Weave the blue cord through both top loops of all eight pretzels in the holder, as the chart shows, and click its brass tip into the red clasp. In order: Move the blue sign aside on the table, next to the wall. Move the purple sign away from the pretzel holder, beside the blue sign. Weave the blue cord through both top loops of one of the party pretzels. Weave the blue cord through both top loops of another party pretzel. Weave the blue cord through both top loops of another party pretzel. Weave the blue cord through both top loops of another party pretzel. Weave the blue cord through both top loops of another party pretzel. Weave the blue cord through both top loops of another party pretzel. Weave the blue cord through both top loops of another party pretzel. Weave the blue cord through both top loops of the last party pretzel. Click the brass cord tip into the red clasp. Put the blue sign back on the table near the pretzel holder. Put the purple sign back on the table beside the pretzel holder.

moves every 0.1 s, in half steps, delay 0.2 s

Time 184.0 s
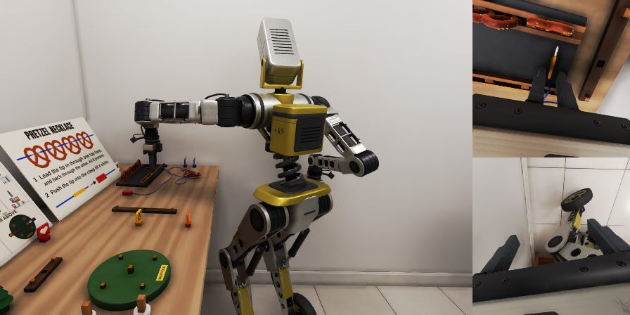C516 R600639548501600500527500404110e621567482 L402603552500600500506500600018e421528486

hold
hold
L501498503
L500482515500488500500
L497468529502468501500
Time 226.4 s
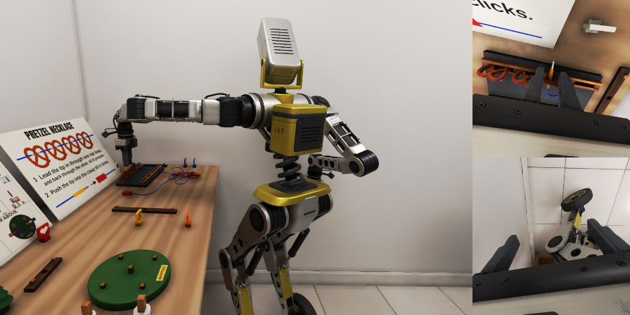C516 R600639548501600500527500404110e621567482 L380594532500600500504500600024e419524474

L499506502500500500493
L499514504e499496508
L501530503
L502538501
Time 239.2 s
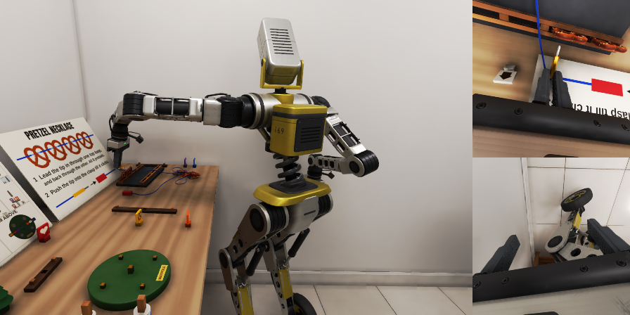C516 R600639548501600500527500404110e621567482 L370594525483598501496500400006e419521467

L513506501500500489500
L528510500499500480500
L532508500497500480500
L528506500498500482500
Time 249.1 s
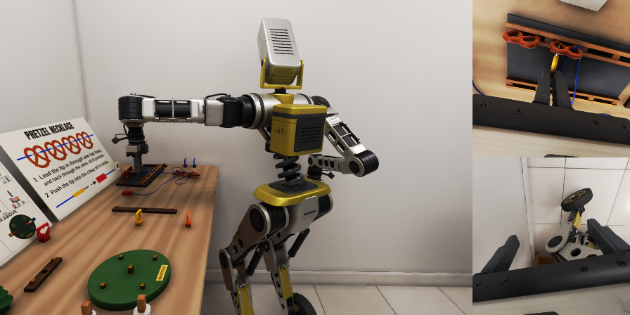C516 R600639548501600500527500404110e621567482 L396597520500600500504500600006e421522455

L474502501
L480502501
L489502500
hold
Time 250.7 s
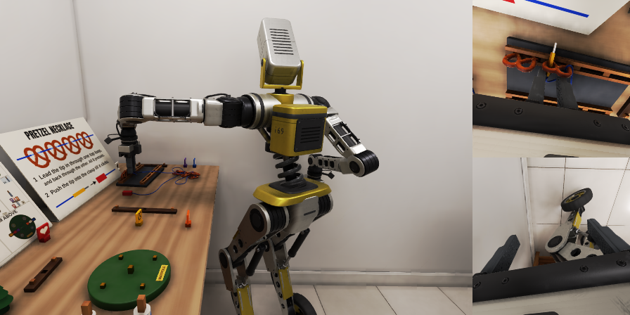C516 R600639548501600500527500404110e622567482 L388598520500600500504500600018e420522459

L492462499500500500506
L470476495
L453492494
L458504497
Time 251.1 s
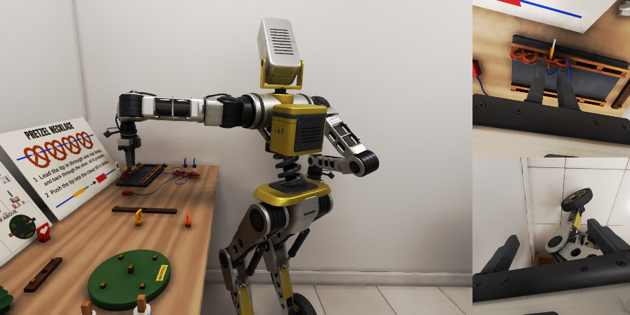C516 R600639548501600500527500404110e622567482 L388590520500600500504500600024e421520457

L473512498
L487522499
L496528500
L500520500
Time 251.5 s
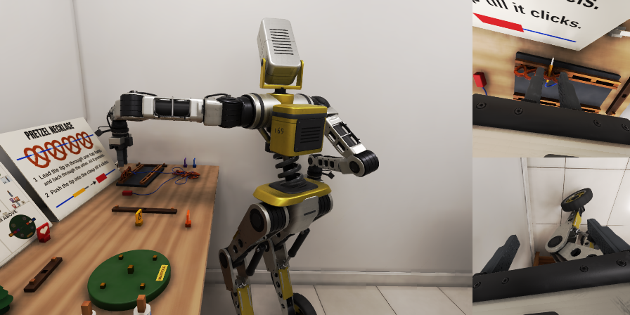C516 R600639548501600500527500404110e622567482 L380590519500600500504500600024e420521461

hold
hold
L500500500
L500502500500500500494
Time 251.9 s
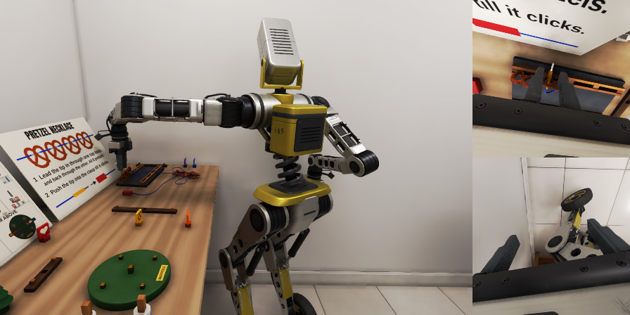C516 R600639548501600500527500404110e622567482 L379594519500600500504500600024e420522462

L500506500
L499514502
L499526502
L500536500
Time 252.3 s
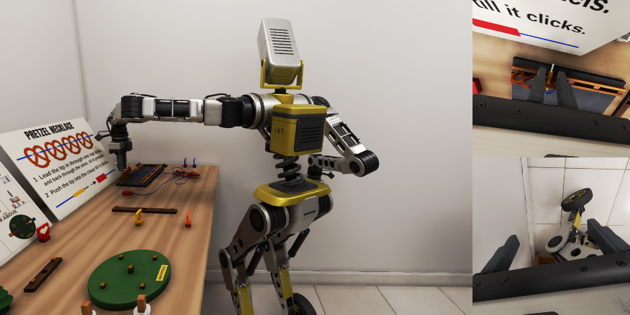C516 R600639548501600500527500404110e622567482 L379594519500600500504500600018e420522462

L502526501
L502512501500500500482
hold
hold
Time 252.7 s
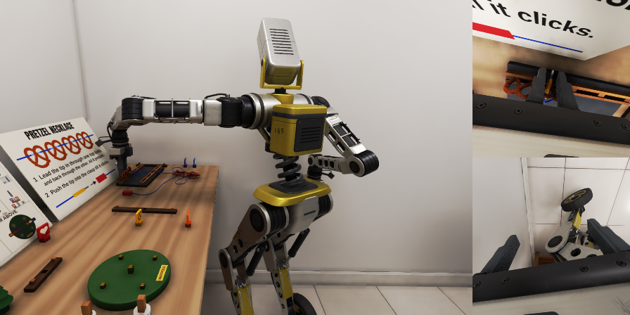C516 R600639548501600500527500404110e622567482 L379600519500600500504500600018e420524463

hold
L498500499499500502500
L487496501502500507500
L476492501501500513500
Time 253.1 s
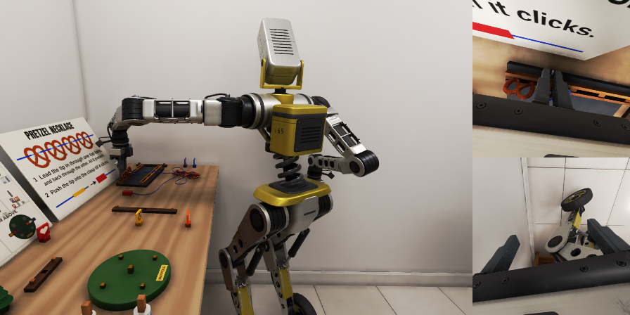C516 R600639548501600500527500404110e622567482 L379601519500600500504500600006e420524463

L465490501501500520500e499490497
L463486502500500522500e501488496
L479466505e501486498
L497444503501500498500
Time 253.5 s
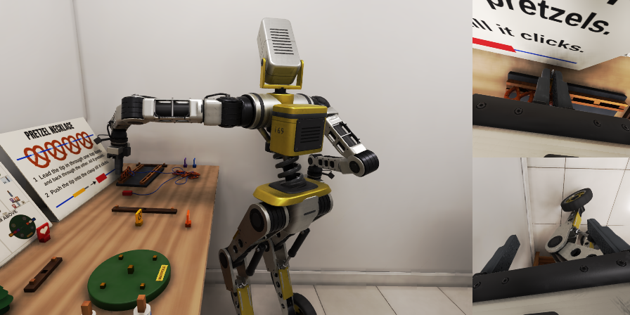C516 R600639548501600500527500404110e622567482 L373599519489599500504500600006e420523463

L507424503500500489500
L514414503500500485500
L518410503501500487500
L523410501501500492500
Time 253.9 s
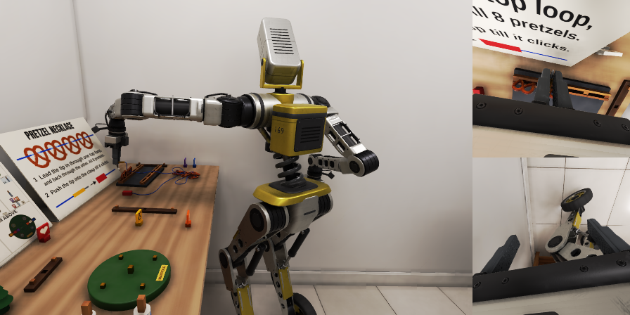C516 R600639548501600500527500404110e622567482 L373586520490600501504500600006e420520462

L539418505503500499500
L558430512e508476473
L575450517502500501500
L585468518
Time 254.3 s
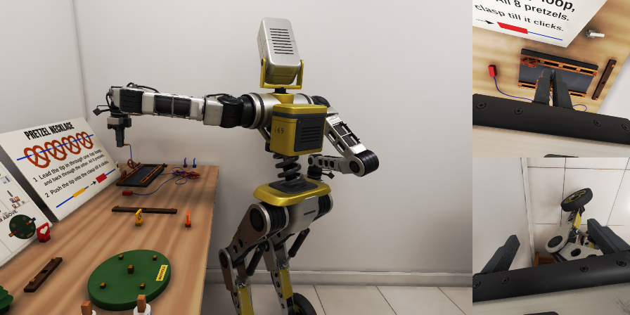C516 R600639548501600500527500404110e622567482 L380567521494600503504498600006e421516459

L590480522
L592484523501500498500
L594486524
L594486524501500496500
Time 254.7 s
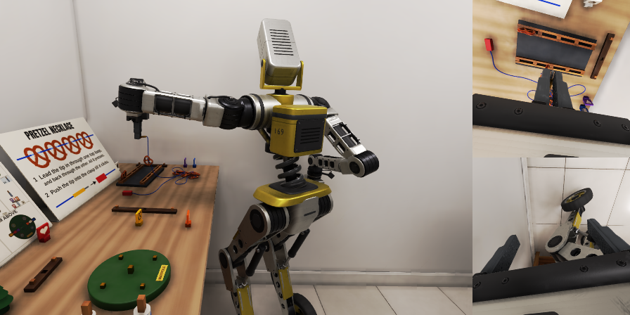C516 R600639548501600500527500404110e622567482 L399560526494600503504497600006e422513455

L594486524
L591484521e499482519
L581486519e498482521
L566488517501500498500e499484519
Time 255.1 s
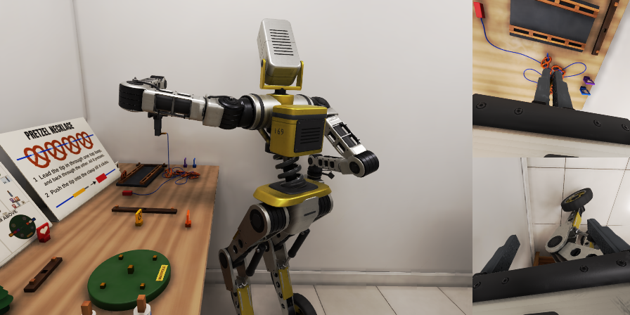C516 R600639548501600500527500404110e622567482 L416557530495600504504496600006e422512456

L539480511503500499500
L512466503506500502500
L500452500509502506500
L497444501512502509500
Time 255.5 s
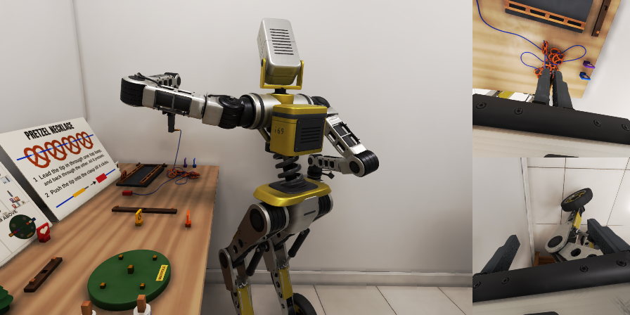C516 R600640548501600500527500404110e622567482 L430552534494600505504495600006e421508460

L499438502513500511500
L499438502515500512500
L497438501515500512500
L497438501515500512500
